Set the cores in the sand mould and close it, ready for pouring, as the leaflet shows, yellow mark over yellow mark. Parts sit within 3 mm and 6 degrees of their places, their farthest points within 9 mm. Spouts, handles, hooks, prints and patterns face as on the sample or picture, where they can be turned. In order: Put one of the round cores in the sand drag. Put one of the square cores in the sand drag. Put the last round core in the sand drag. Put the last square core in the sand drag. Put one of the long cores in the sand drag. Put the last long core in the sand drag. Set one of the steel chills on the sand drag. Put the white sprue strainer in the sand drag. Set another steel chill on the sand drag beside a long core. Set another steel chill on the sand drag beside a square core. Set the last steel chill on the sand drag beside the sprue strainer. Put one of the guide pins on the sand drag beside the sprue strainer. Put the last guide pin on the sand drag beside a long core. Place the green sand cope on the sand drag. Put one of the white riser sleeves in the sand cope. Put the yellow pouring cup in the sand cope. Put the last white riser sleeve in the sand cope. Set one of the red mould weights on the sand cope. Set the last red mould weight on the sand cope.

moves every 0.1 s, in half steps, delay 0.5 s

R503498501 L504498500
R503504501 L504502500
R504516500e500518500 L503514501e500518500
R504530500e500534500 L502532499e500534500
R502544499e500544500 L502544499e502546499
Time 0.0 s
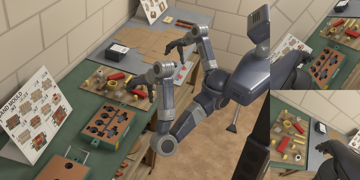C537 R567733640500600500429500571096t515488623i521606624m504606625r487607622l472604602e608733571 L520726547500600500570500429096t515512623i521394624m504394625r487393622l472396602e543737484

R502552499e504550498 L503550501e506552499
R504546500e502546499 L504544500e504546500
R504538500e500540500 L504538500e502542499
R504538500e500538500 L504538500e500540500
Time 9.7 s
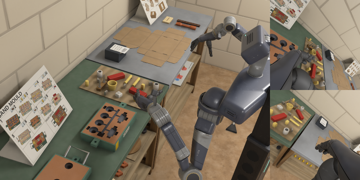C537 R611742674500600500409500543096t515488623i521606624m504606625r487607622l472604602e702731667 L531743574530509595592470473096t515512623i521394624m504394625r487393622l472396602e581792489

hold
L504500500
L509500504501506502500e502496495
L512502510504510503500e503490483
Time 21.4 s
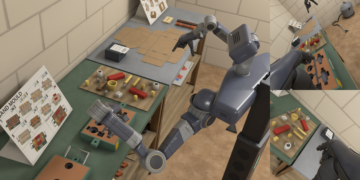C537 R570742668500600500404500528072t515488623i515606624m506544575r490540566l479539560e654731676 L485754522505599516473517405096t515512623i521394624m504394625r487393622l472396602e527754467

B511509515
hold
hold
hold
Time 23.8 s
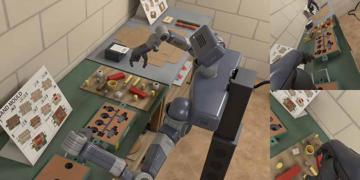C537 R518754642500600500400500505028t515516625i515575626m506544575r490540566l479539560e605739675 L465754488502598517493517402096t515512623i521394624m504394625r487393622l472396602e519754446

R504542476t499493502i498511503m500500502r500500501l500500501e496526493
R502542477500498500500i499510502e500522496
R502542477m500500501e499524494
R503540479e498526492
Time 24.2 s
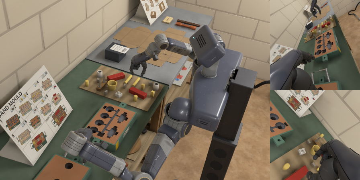C537 R518764636500600500400500504009t516528623i516561623m506544573r490540565l479539559e605744674 L465754488502598517493517402096t515512623i521394624m504394625r487393622l472396602e519754446

R504536480500498500500e498524492
R502532486e499518494
R502526490
R502518495
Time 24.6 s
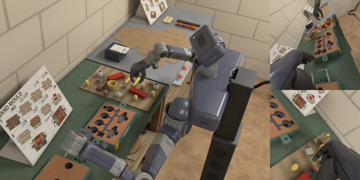C537 R518773631500600500400500503017t515524624i515569625m506544574r490540566l479539559e605750672 L465754488502598517493517402096t515512623i521394624m504394625r487393622l472396602e519754446

R504512498
R503506501
hold
hold
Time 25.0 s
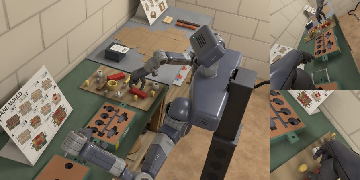C537 R518781627500600500400500502020t515522624i515571625m506544574r490540566l479539559e605754671 L465754488502598517493517402096t515512623i521394624m504394625r487393622l472396602e519754446

R503512501
R503524501
R503530501
R503530501
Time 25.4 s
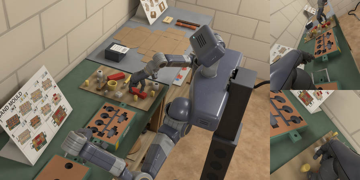C537 R518784627500600500400500502020t515522624i515571625m506544574r490540566l479539559e606755670 L465754488502598517493517402096t515512623i521394624m504394625r487393622l472396602e519754446

R503524501
R503516501
hold
hold
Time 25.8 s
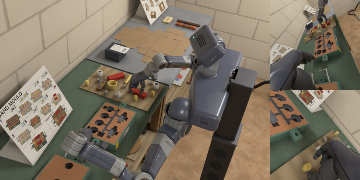C537 R518787627500600500400500502020t515522624i515571625m506544574r490540566l479539559e607758669 L465754488502598517493517402096t515512623i521394624m504394625r487393622l472396602e519754446

Rt501506500i500497500
Ri500496500
Rt500506500i499496500
Rt500505500i500496500
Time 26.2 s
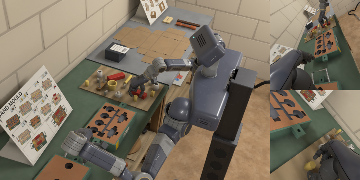C537 R518792627500600500400500502020t515522624i515571625m506544574r490540566l479539559e609760668 L465754488502598517493517402096t515512623i521394624m504394625r487393622l472396602e519754446

Rt500504500i500495500
Rt500504500i500495500
Rt500502500i500497500
Rt500505498i501495498r500500499
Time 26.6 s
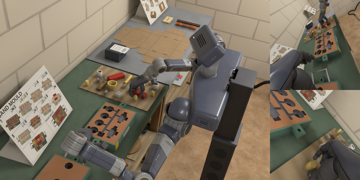C537 R518792627500600500400500502014t515527625i515569625m506543574r490540566l479539559e609760668 L465754488502598517493517402096t515512623i521394624m504394625r487393622l472396602e519754446

Rt501511497i502490497m500500497r500500497l500500498
Rt501515495i502487496
R502496499m500500497r500500497l501500497
R498478496i501487496m500500497r500500497
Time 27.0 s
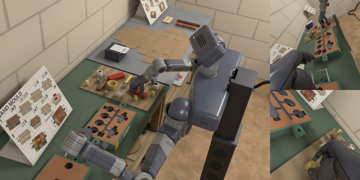C537 R518792627500600500400500502008t515531625i515565626m506543574r490540566l479539559e609760668 L465754488502598517493517402096t515512623i521394624m504394625r487393622l472396602e519754446

R492458488i502487496m500500497l501501498e467478514
R472448467m500500497r500500497l500500498e428468518
R453448445e392464512
R439456432m500500497r500500497l500500498e377466501
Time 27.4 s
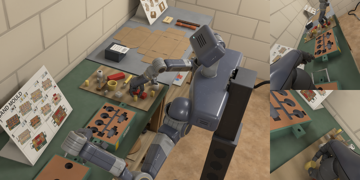C537 R518792627500600500400500502006t515532624i516564625m507544571r491540563l479539558e609760668 L465754488502598517493517402096t515512623i521394624m504394625r487393622l472396602e519754446

R436468425e377472486
R435476423t502513496m500500497r499501498l500501498e380474471
R433482424e389476462
R433488424e398478453
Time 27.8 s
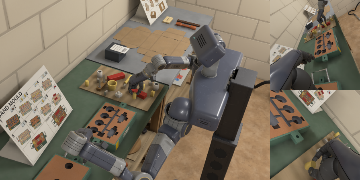C537 R513783622500600500400500502006t515532624i516564625m507544568r491540560l479540555e593754671 L465754488502598517493517402096t515512623i521394624m504394625r487393622l472396602e519754446

R434494421m500501498r500501499l500501499e409484447
R435500423499500503500e419488442
R438506430e433494442
R452516444r500502499e450498449
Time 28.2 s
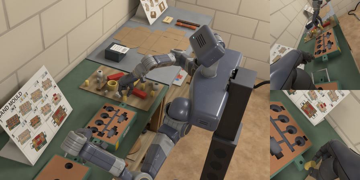C537 R498777605501600500400501502006t515532624i516564625m507544565r490540558l479540553e567747665 L465754488502598517493517402096t515512623i521394624m504394625r487393622l472396602e519754446

R464526460
R483532479
R497534495
R503520501
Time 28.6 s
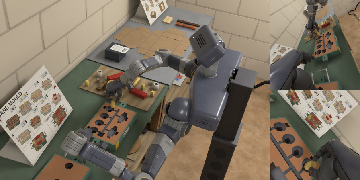C537 R483776588500600500400500502007t515532624i516564625m507545563r490541557l478541552e548744651 L465754488502598517493517402096t515512623i521394624m504394625r487393622l472396602e519754446

hold
R504500500
hold
hold
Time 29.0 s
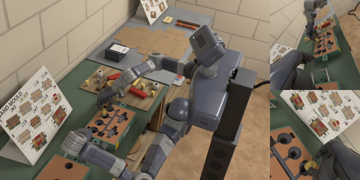C537 R476782580500600500400500502007t515532624i516564625m507545562r490543556l478541551e544747646 L465754488502598517493517402096t515512623i521394624m504394625r487393622l472396602e519754446

hold
R504498503
R502498504
hold
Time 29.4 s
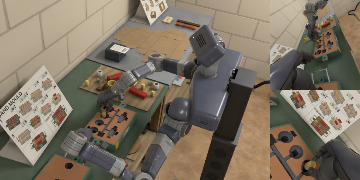C537 R476784580500600500400500502007t515532624i516564625m507545562r490543556l478541551e544747646 L465754488502598517493517402096t515512623i521394624m504394625r487393622l472396602e519754446

R503498501
hold
hold
R504500503
R506502504501500497500
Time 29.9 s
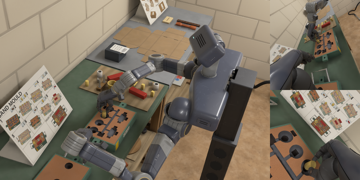C537 R476784580500600500400500502007t515532624i516564625m507545562r490543556l478541551e544747646 L465754488502598517493517402096t515512623i521394624m504394625r487393622l472396602e519754446

R507506501
R504508500501500497500
R503508501
R503508501
R503508501
R503508501t503513496
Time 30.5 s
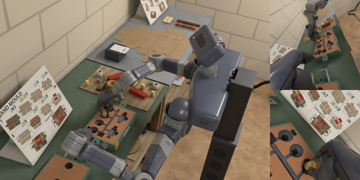C537 R477785581501600500400501502007t515532624i516564625m507545562r490543556l478541551e544747646 L465754488502598517493517402096t515512623i521394624m504394625r487393622l472396602e519754446

R503508501
R503510501
hold
R504504503
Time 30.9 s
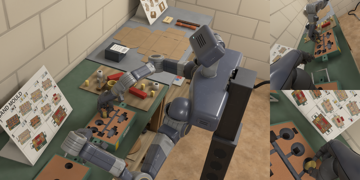C537 R477787581502600501400502502007t515532624i516564625m507545562r490543556l478541551e545748646 L465754488502598517493517402096t515512623i521394624m504394625r487393622l472396602e519754446

hold
hold
R503500501500500500500
hold
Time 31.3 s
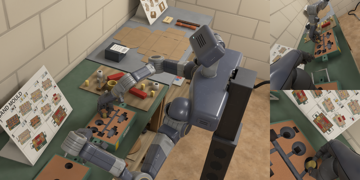C537 R477789581502600501400502502007t516532624i516564625m507545562r490543556l478541551e545749646 L465754488502598517493517402096t515512623i521394624m504394625r487393622l472396602e519754446

R503500501
hold
R503498501
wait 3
Rt500513496
Rt500506498i500494498
Rt500499500i500501500
Rt500498500i500502500
Rt501498500i501503500
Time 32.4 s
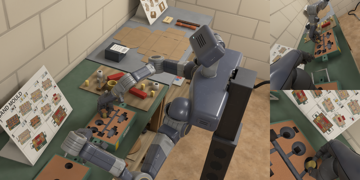C537 R477788581502600501400502502007t517532624i516564625m507545562r490543556l478541551e545749646 L465754488502598517493517402096t515512623i521394624m504394625r487393622l472396602e519754446

Rt500497500i500503500
Rt500497500i500503500
Rt500496500i500501500m500499505r500499502l500499503
Rt499497500m500498507r500498506
